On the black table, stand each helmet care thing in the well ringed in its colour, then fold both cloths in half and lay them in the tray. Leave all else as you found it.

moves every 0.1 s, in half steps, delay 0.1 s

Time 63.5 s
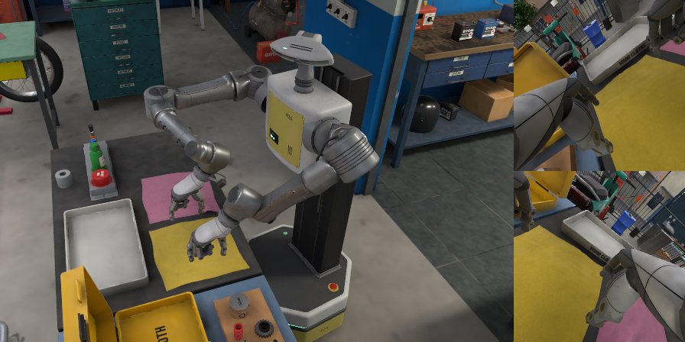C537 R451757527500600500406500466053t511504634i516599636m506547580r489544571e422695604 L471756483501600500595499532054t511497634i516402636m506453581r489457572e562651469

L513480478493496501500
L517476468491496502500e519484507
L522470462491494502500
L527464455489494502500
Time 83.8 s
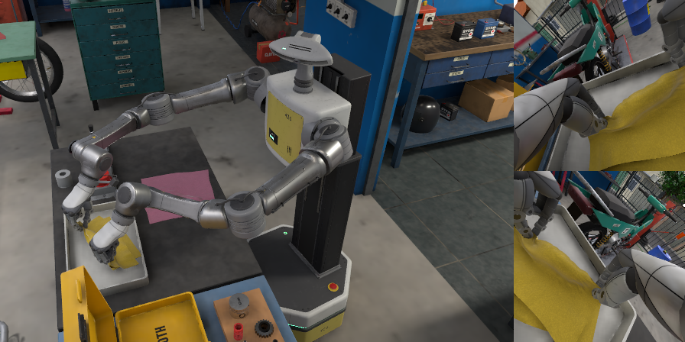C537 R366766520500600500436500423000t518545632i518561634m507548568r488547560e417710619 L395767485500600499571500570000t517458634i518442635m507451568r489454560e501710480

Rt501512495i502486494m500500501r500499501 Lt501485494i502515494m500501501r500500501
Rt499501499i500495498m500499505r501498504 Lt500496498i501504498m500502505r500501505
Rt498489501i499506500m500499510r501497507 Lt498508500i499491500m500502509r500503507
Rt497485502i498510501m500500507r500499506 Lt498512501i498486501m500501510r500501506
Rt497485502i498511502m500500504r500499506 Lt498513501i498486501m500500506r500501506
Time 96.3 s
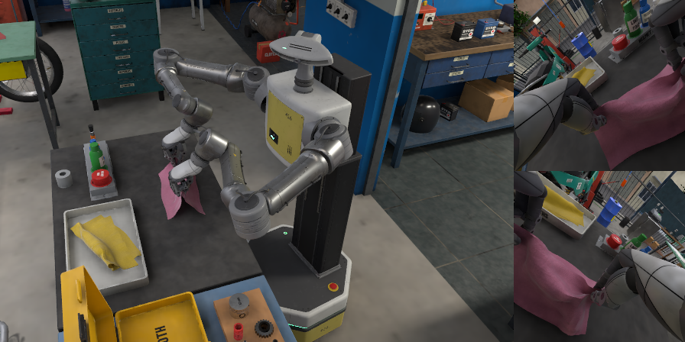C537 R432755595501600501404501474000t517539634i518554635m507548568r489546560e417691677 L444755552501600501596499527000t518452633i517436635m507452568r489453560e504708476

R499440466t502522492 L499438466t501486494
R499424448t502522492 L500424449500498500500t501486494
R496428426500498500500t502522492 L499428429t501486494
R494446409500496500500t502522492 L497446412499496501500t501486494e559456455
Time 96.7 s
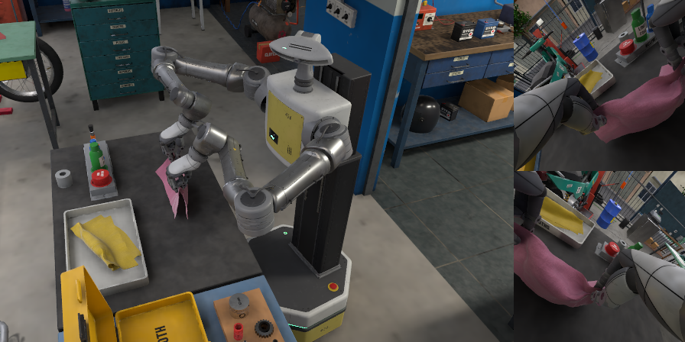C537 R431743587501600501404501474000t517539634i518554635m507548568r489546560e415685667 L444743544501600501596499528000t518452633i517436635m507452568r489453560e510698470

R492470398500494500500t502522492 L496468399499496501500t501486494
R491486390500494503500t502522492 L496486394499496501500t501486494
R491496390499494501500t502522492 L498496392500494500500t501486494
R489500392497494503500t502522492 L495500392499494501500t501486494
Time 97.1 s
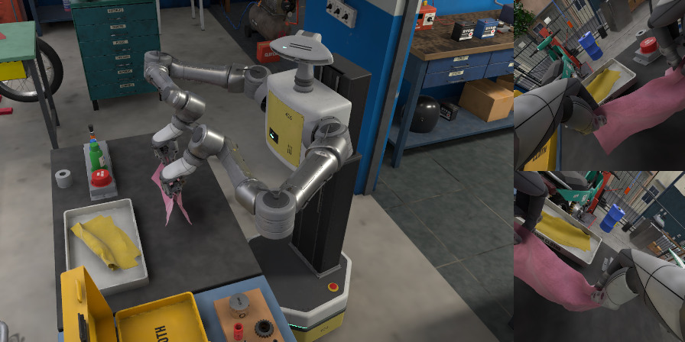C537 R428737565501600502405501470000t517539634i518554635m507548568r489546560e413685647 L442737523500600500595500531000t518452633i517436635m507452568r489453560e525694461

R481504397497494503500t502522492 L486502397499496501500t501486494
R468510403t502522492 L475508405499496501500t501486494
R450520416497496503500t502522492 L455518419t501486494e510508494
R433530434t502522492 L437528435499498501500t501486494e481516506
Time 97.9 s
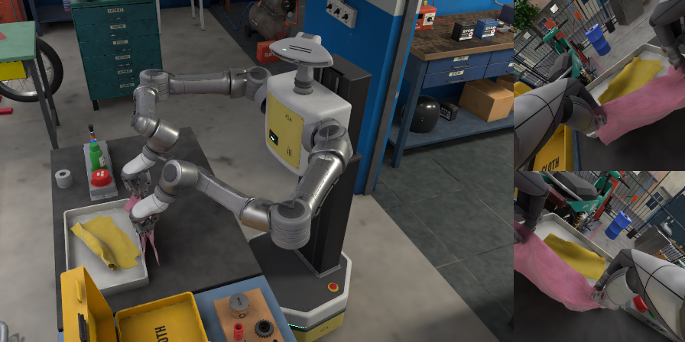C537 R409745534500600501406501466000t517539634i518554635m507548568r489546560e414691628 L424745492501600500594499535000t518452633i517436635m507452568r489453560e528698459

R422532476t502522492 L425530476t501486494
R425528476t502522492 L425528476t501486494
R426526477t502522492 L426524477t501486494
R426526477499500501500t502522492 L428524479t501486494e439514543
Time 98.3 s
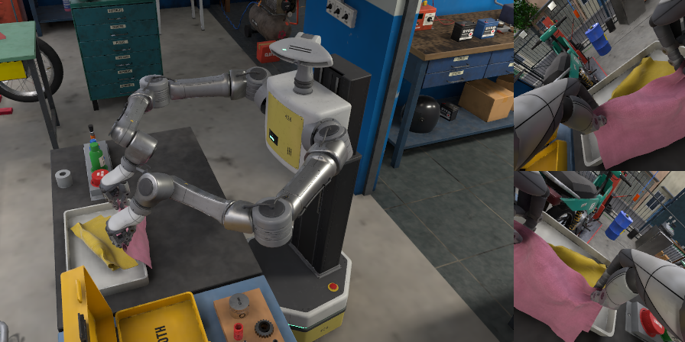C537 R391752527500600501406501466000t517539634i518554635m507548568r489546560e415696623 L406752485501600500594499535000t518452633i517436635m507452568r489453560e514704467

R430526479t502522492 L432524480t501486494e439512546
R435526480t502522492 L435524480t501486494e442514549
R440528484t502522492 L443526484t501486494e445520549
R446528484t502522492 L448526487t501486494e450516549
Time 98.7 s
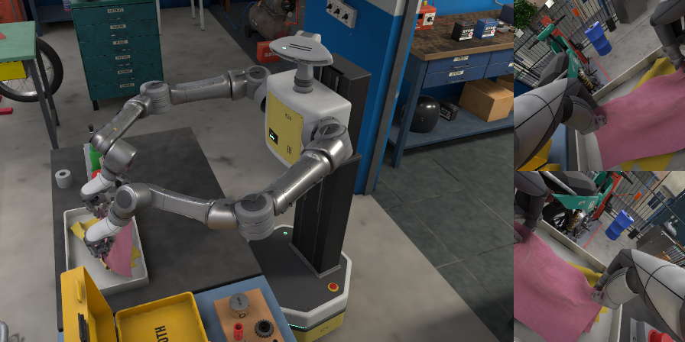C537 R377757522501600501406501466000t517539634i518554635m507548568r489546560e417700616 L392757480501600501594499535000t518452633i517436635m507452568r489453560e504706476

R454528487t502522492 L457526490t501486494
R462528491t502522492 L462524491t501486494
R475522496t502522492 L475518496t501486494
R489510499t502522492 L489508502t501486494
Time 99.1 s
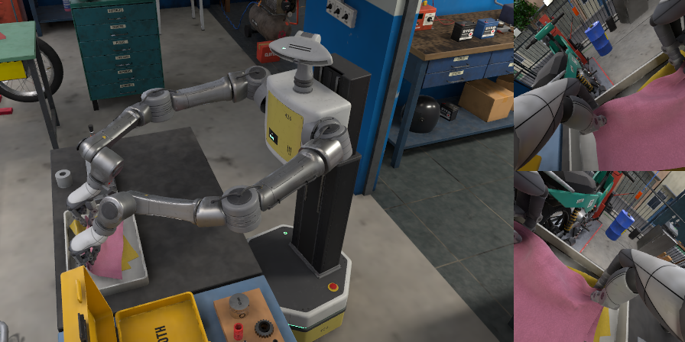C537 R367763519501600501406501466000t517539634i518554635m507548568r489546560e420703610 L383763477500600501594499535000t518452633i517436635m507452568r489453560e496708484

Rt502522492 Lt501486494
Rt502522492 L502496506499500501500t501486494
Rt502522492 Lt501486494
Rt502522492 Lt501486494
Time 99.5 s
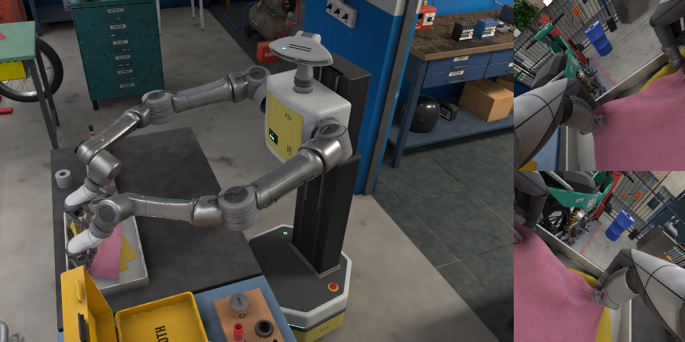C537 R367764519500600500406500466000t517539634i518554635m507548568r489546560e420703610 L382764477500600500594500535000t518452633i517436635m507452568r489453560e496708485

Rt502522492 Lt501486494
R500498503t502522492 L501498504t501486494
Rt502522492 Lt501486494
Rt502522492 Lt501486494
Rt502522492 Lt501486494
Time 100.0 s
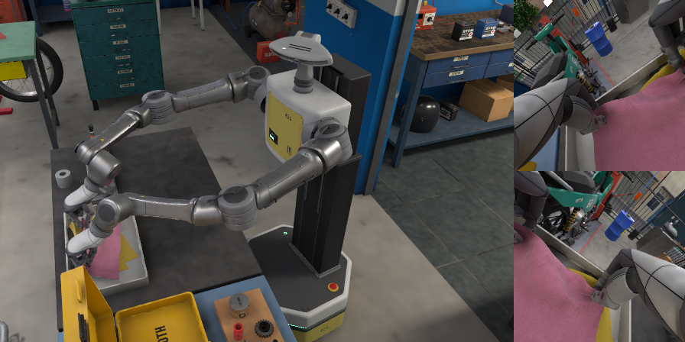C537 R366764519500600500406500466000t517539634i518554635m507548568r489546560e420703610 L382764477500600500594500535000t518452633i517436635m507452568r489453560e496708485

Rt502522492 Lt501486494
Rt502522492 L504498502t501486494
Rt502522492 L507504505t501486494
Rt502522492 L511510506t501486494
Rt502522492 L516510509t501486494
Rt502522492 L522504510t501486494
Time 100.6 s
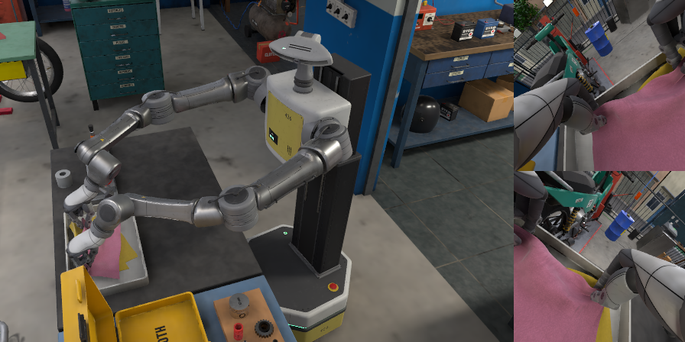C537 R366764519500600500406500466000t517539634i518554635m507548568r489546560e420703610 L383765478500600500594500535000t518452633i517436635m507452568r489453560e497709483

Rt502522492 L523500511t501486494
Rt502522492 L523498511t501486494
Rt502522492 L522498513t501486494
Rt502522492 L522498510t501486494
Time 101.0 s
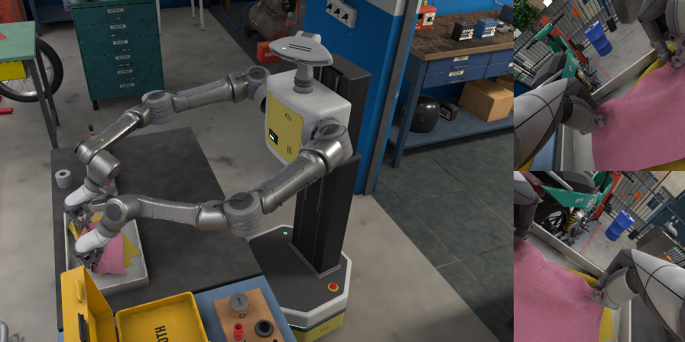C537 R366764519500600500406500466000t517539634i518554635m507548568r489546560e420703610 L387766480499600500594501535000t518452633i517436635m507452568r489453560e501710479

Rt502522492 L515498508t501486494
Rt502522492 Lt501486494
Rt502522492 Lt501486494
Rt502522492 Lt501486494
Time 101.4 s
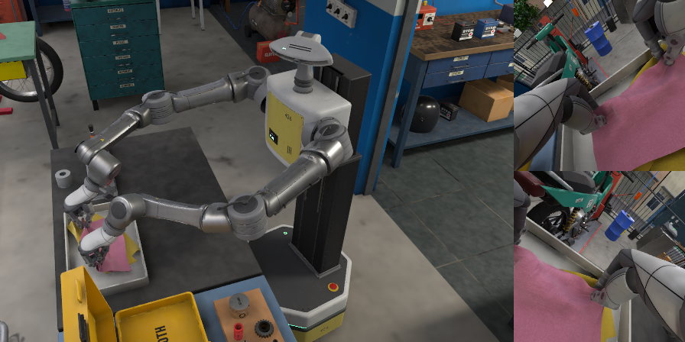C537 R366764519500600500406500466000t517539634i518554635m507548568r489546560e420703610 L389766481500600500594500535000t518452633i517436635m507452568r489453560e503710478

Rt502522492 Lt501486494
Rt502522492 Lt501486494
Rt502522492 Lt501486494
Rt502522492 L503496500t501486494
Rt502522492 Lt501486494
Rt502522492 Lt501486494
Rt502522492 Lt501486494
Rt502522492 Lt501486494
Rt502519493i503483492m500500501r500500501 Lt501488495i503515494m500500501r500501501
Rt501508497i501496498m500499505r500498505 Lt499500499i501506498m500502503r500502504
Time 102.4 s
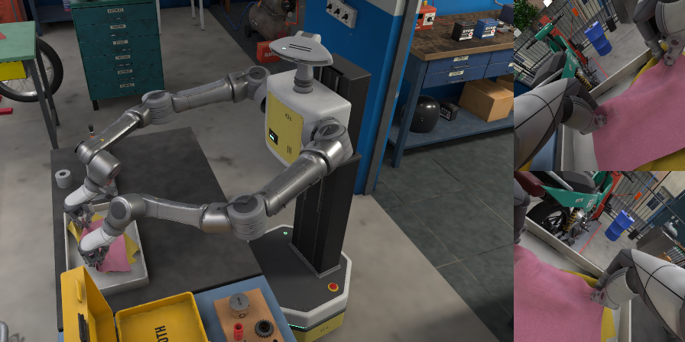C537 R366764519500600500406500466000t517539634i518554635m507548568r489546560e420703610 L389766481500600500594500535000t518452633i517436635m507452568r489453560e503710478

Rt499495499i498514501m499501508r500498508 Lt497514501i499496500m500501507r500501506
Rt499490500i497517500m499499510r500500508 Lt497518502i499492501m500501510r500503508
Rt498489501i497518500m500499507r500499506 Lt497517501i499490501r500502507
Rt499494501i499508500m500499504r500499504 Lt499508501i500495501m499500505
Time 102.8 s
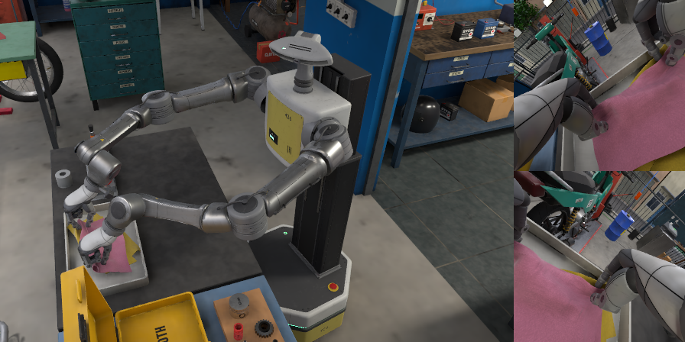C537 R366764519500600500406500466011t515531634i517570635m507547579r489545569e420703610 L389766481500600500594500535011t515468634i516429635m507454578r489457569e503710478

Li500499500
Ri500499500
R503486503t500498500i500502500 L501486501t500502500i500498500m500499501
R503464503t499494500i500505500 L501466501t499506500i499494500
R503442503t499491500i500509500 L503444500t499509500i500491500
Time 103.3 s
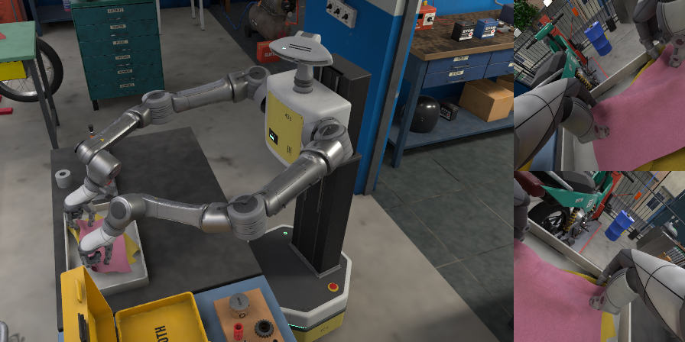C537 R366763519500600501406500466016t515528634i517573636m507547580r489544571e419702611 L389764481500600500594500535016t515472635i517426636m506453580r489457571e503709478

R504428502t498490500i499510500 L504430502t498510500i499490500e494462500
R512424505t498489500i499511500 L510422505t498511500i500489500e499456496
R526424514i500508500 L521422506e506458489
R545428524i500504500 L535426509e522462480
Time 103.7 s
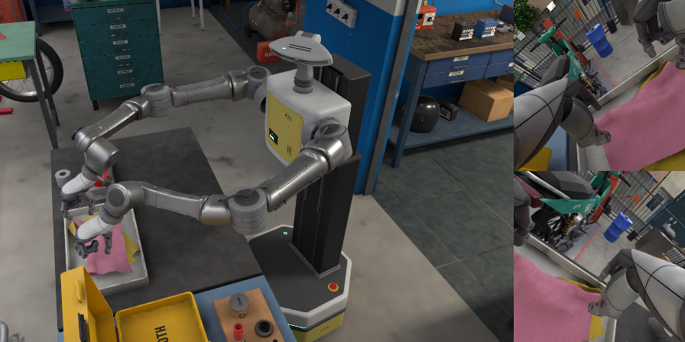C537 R367751519500600500406500466032t513517635i516584636m507547580r489544571e419696612 L390752481499600500594501535033t513483635i516415636m507453580r489457571e503702476

R563438535 L550432512t500501499
R576444540e487480549 L560440514
R580450542e490478546 L563446514
R570458537e494480535 L554452513
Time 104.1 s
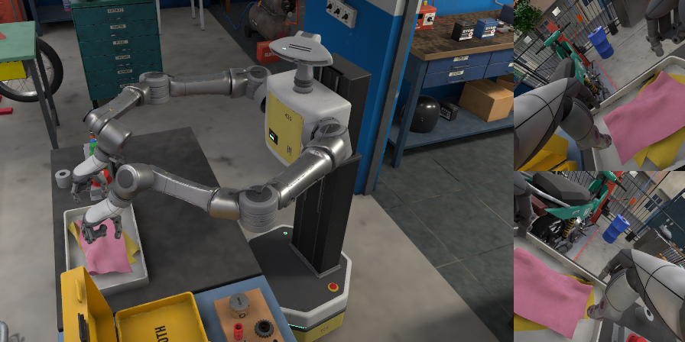C537 R380736526499600500406499466039t512513635i516588636m506547580r489544571e415687624 L401737483499600499594501535038t512487634i516411636m506453580r489457571e513693468

R555468529 L542462511
R536478519 L527476506
R516490509 L514490504
hold
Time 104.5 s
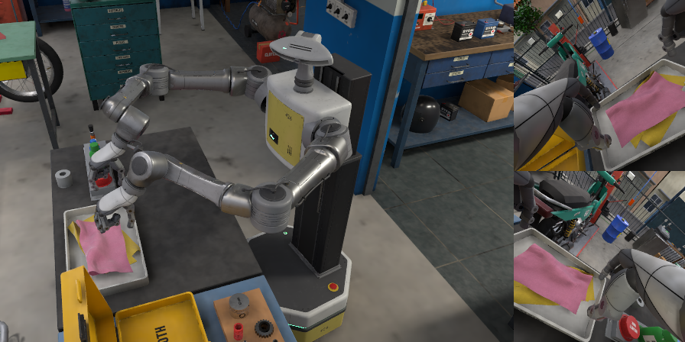C537 R390730531499600500406499466039t512513635i516588636m506547580r489544571e415685628 L408730485499600499594501535039t512487634i516411636m506453580r489457571e517690465

hold
hold
R511518506503500492500t499497500i500504500 L513520502503500492500t499504500i500496500
R518542511507500483500t499493500i500507500 L524542503507500483500t499508500i500493500
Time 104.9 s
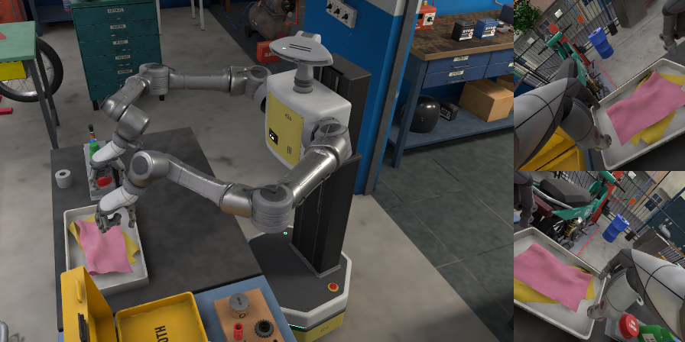C537 R390731532500600501406500466039t512513635i516589636m506547580r489544571e414685628 L408730484500600500594500535039t512487634i516411636m506453580r489457571e517691465

R522564515508498476500t498491499i500510500 L533562501508500476500t498510500i500490500
R523572517509498474500t498490499i500510500 L537570499510498472500t498511500i500489500
R524574518510500472500t498492500i500508500 L540576500512498471500
R526574517510500472500t499495500 L538574501510500472500
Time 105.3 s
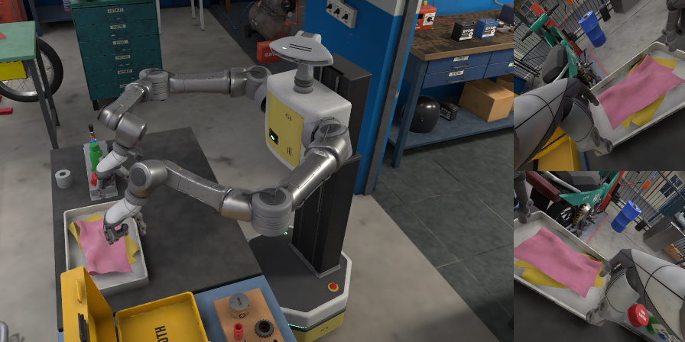C537 R396744535517598507408518466056t511502634i516601636m506547580r489544571e414693628 L416744485518598507592481535057t510499634i516398636m506453580r489457571e517695465

R522572515508498476500 L533572501507500478500
R516568512505498482500 L525568502507500483500e490524506
R509560508 L514558501503500492500
R505550503 L506548500
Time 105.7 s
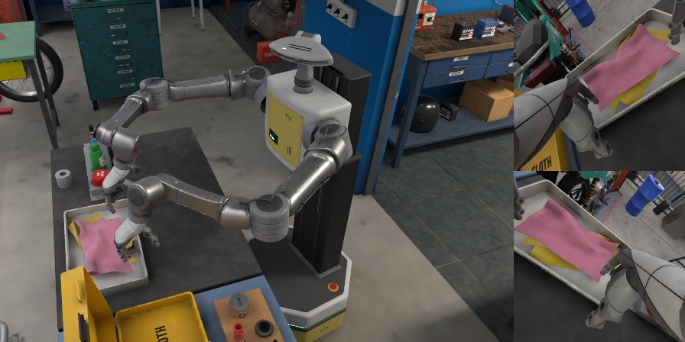C537 R400757537531594512412533466060t510499634i516604636m506547580r489544571e414700628 L422757485531594512588467533061t510502634i516397636m506453580r489457571e516699466

R503534503 L503534503
R503524503 L503524503500500500500
L501512501
R501506501
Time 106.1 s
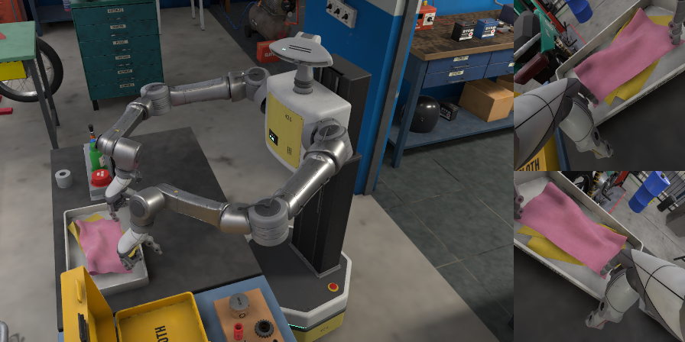C537 R400765538532594512412534466060t510499634i516604636m506547580r489544571e414705628 L422765485532594512588466533061t510502634i516397636m506453580r489457571e516703466

hold
hold
R501502501 L503502500
R499498501i501501499 L501500501i501498499
R496498501 L497500500
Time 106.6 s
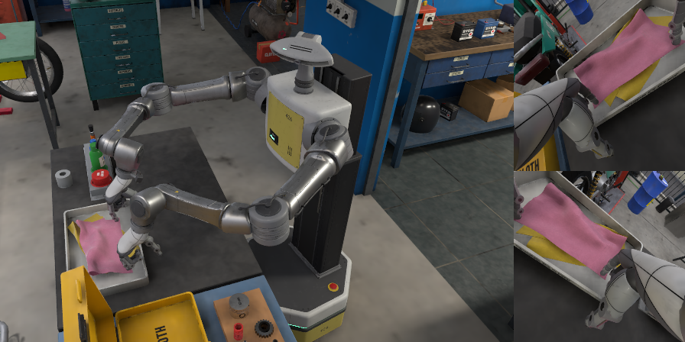C537 R400766538531594512412533466060t510499634i516603636m506547580r489544571e414705628 L422765485531594512588467533060t510502634i516398636m506453580r489457571e516703466

R492498499i501502499 L492500499
R489498499 L489500499i500497500
R489498499 L489500499
R493498498 Li500496500
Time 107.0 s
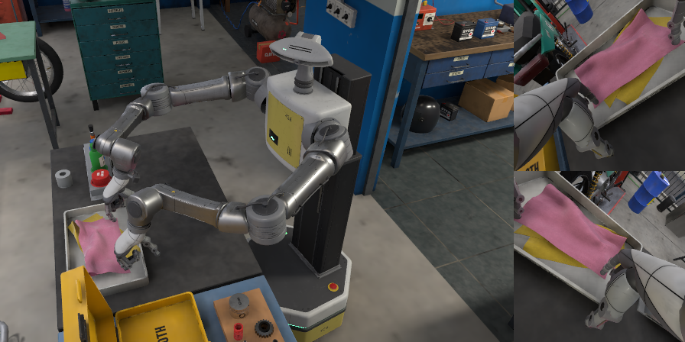C537 R398765537532594512412534466060t510499634i517603635m506547580r489544571e415705627 L420765484532594512588466533060t510502634i516398635m506453580r489457571e515703467

hold
R501498501
Ri500501501
Ri500500501
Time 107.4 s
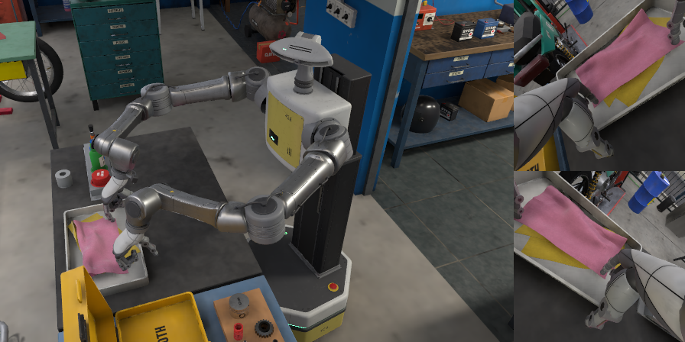C537 R397765537532594512412534466061t510499634i517604635m506547580r489544571e415705627 L420765484532594512588466533061t510502634i516396636m506453580r489457571e514703468

Li500498499
R500500500i499499500 L501498501
R496500498 L502486506
R492498499 L505476512
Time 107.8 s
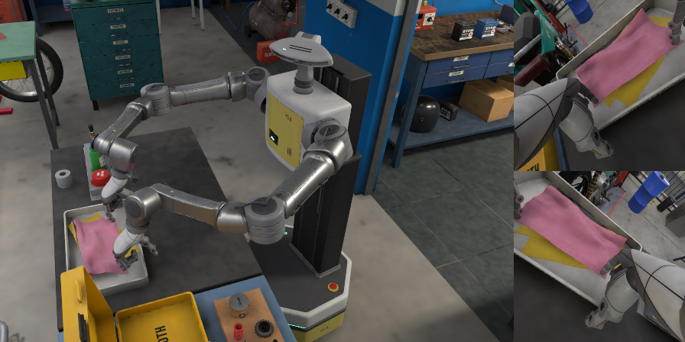C537 R397765537532594512412534466060t510499634i516603636m506547580r489544571e415705627 L420764484532594512588466533062t510502634i516395635m506453580r489457571e514703468

L507476526i500501500
R499496501 L510488539
R501486504 L510502539i500502501
R498474507 L508512530
